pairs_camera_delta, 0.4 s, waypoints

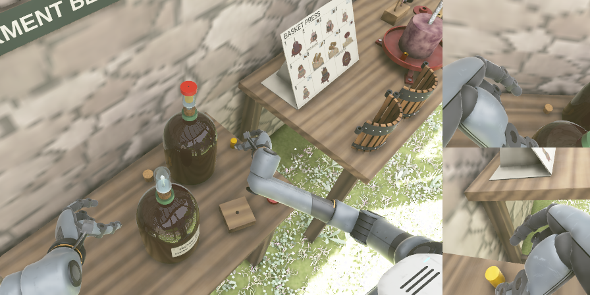R 83 -22 1278, -59 -1 81, 72 -46 52, 35, tips 17 11 123, 27 81 125, 6 44 75, -13 40 66. L -261 151 813, 46 -3 89, 81 42 -41, 41, tips 16 -7 124, 27 -85 125, 6 -44 75, -13 -40 67. Camera 1104, 5 -57 -82

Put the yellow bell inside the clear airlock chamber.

R: position x=-2 y=+1 z=+4 rotation rx=+0.0 ry=+0.0 rz=-0.1 grip=-5 thumb thumb_x=+0 thumb_y=+5 thumb_z=+0 index index_x=+0 index_y=-5 index_z=+0 middle middle_x=+0 middle_y=+0 middle_z=-1 ring ring_x=+0 ring_y=+0 ring_z=-1 | L: position x=+1 y=+0 z=+0 rotation rx=-0.2 ry=+0.1 rz=+0.1 grip=-1 thumb thumb_x=+0 thumb_y=+0 thumb_z=+0 index index_x=+0 index_y=+0 index_z=+0 middle middle_x=+0 middle_y=+0 middle_z=+0 ring ring_x=+0 ring_y=+0 ring_z=+0
